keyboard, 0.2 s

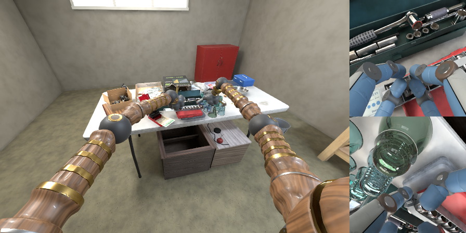R 261 595 947, -20 89 40, -97 -13 -20, 17, tips 0 -3 180, 34 0 132, 0 34 132, -34 0 132. L 31 562 922, 19 65 73, 80 -53 26, 13, tips 0 18 179, 17 0 179, 1 -15 177, -15 2 177. Camera 670, 0 60 80, 100 0 0

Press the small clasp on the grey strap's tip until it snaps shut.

R> d2 r1 x3 thumb 0 1 0 L> z10 middle 0 -2 1 ring -1 -1 1
